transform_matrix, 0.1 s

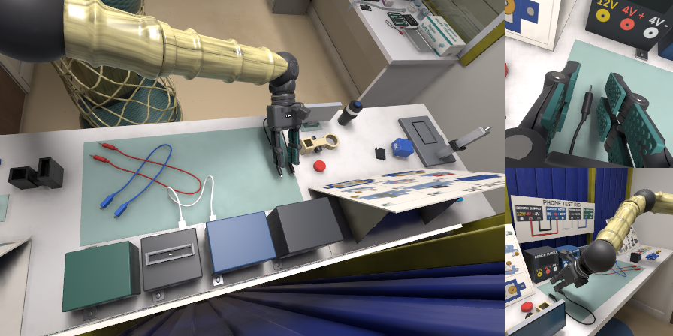R 917 -3 860, 65 -40 -64, -52 -85 -1, 31. Base. Camera 980 -389 1426, -17 45 -88, 73 65 20
matrix: 0.544 -0.525 0.655 0.917 -0.342 -0.851 -0.399 -0.003 0.766 -0.007 -0.642 0.860; gripper: 0.031
base: 0.000 0.000 0.000

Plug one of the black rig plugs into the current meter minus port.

matrix: 0.507 -0.525 0.684 0.917 -0.323 -0.851 -0.414 -0.005 0.799 -0.011 -0.601 0.857
